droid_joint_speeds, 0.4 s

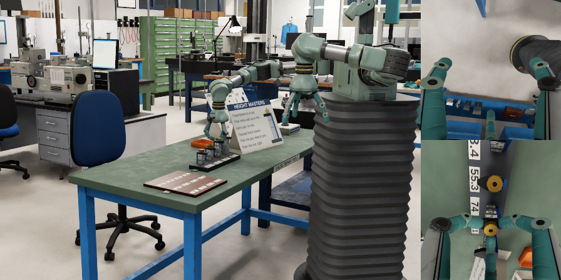R joints 86 23 -105 60 -111 87 -102, 622 -190 92, 0 0 -100, 42 -91 0, 30, tips 0 -23 133, 20 11 133, -20 11 132. L joints 113 71 -101 106 -122 122 -97, 425 420 303, 0 0 -100, 0 -100 0, 142, tips 0 82 147, 71 -41 147, -71 -41 147. Torso joints 430. Base. Camera 947 2000 582, -13 -97 -22, -99 13 1

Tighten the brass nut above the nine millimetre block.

[0.05, -0.02, -0.13, -0.01, 0.13, -0.09, -1.63, 0.85, 0.000, 0.012, 0.000, -0.012, -0.004, 0.001, 0.009, -0.005, 0.000, 0.00, 0.00, 0.00, 0.00, 0.00, 0.00, 0.00, 0.00, 0.000, 0.000, 0.000, 0.000, 0.000, 0.000, 0.000, 0.000, 0.000, 0.000, 0.000, 0.000, 0.000]
